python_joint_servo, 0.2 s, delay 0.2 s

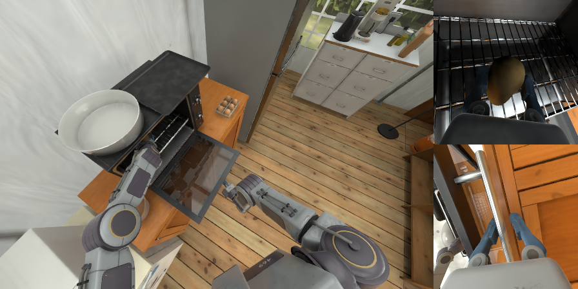R joints 57 -11 -3 70 10 98 94, 381 -137 966, 97 21 -8, -7 -5 -100, 15. L joints 92 -6 34 41 33 12 -14, 657 130 1162, 80 14 -58, 17 -98 0, 55. Torso joints 743. Base. Camera 216 -28 1766, 40 -20 -89, -45 -89 0
right.servo_j([0.997, -0.192, -0.045, 1.227, 0.169, 1.709, 1.637])
right.gripper.move(0.015)
left.servo_j([1.612, -0.100, 0.598, 0.720, 0.568, 0.217, -0.241])
left.gripper.move(0.055)
torso.move(0.743)
base.move(0.000, 0.000, 0.000)

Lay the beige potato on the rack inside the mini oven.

right.servo_j([0.993, -0.189, -0.046, 1.218, 0.168, 1.694, 1.638])
right.gripper.move(0.014)
left.servo_j([1.607, -0.101, 0.596, 0.714, 0.566, 0.217, -0.242])
left.gripper.move(0.072)
